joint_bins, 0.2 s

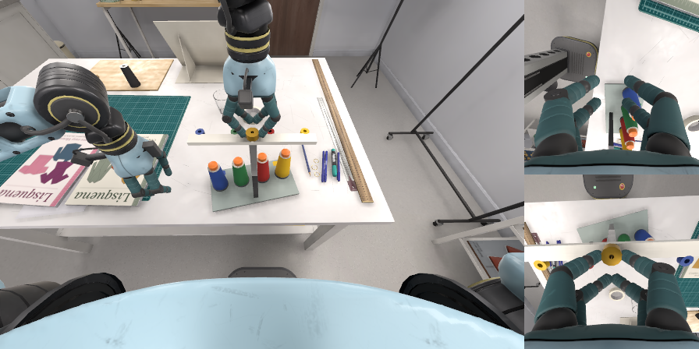R joints 149 2 -127 89 -26 74 147, 405 22 306, 0 0 -100, 1 100 0, 21, tips 19 -19 131, 19 19 131, -19 7 127, -19 -6 126. L joints 102 77 -90 137 -80 96 73, 334 249 195, 1 0 -100, 97 22 0, 32, tips 19 24 131, 19 -24 131, -19 -24 131, -19 24 131. Torso joints 721. Base. Head 0 57. Camera 122 2 557, 54 0 -84, 0 -100 0

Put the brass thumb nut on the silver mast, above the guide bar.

128 128 128 129 128 128 128 58 128 123 129 128 135 129 128 131 129 128 124 129 128 128 128 128 128 128 128 73 128 128 128 128 128 128 128 128 128 128 128 128 128 128 128 128 128 128
